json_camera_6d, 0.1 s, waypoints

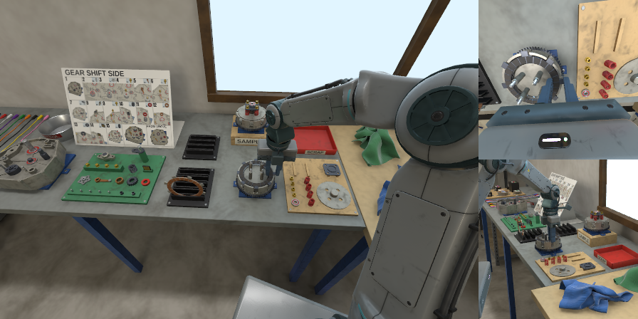R 110 39 704, 0 69 72, 100 4 -3, 21. Base. Head 21 46. Camera 616, 0 -69 -72
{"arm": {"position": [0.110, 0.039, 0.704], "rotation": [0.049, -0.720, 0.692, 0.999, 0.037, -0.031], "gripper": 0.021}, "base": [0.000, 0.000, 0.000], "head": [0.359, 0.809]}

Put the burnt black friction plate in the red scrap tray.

{"arm": {"position": [0.117, 0.038, 0.703], "rotation": [0.045, -0.716, 0.697, 0.999, 0.034, -0.030], "gripper": 0.000}, "base": [0.000, 0.000, -0.001], "head": [0.356, 0.809]}
